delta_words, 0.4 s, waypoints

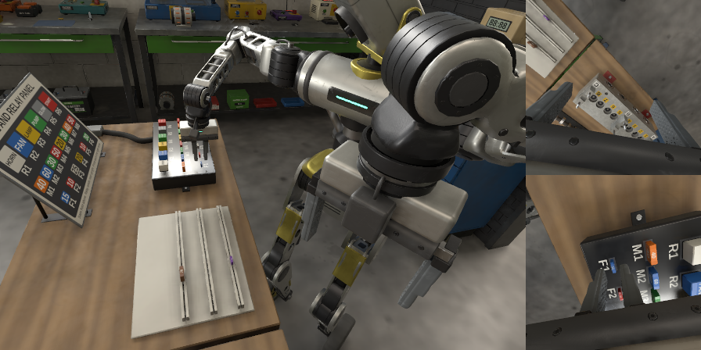R -160 568 797, 0 100 0, -96 0 -27, 20. L 123 266 198, 0 100 0, 75 0 -66, 110. Base. Camera 634, 5 62 78, 100 -8 0

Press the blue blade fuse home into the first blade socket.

R left 28 up 95 away 13 tipaway 0 open 40 L right 0 B500500500
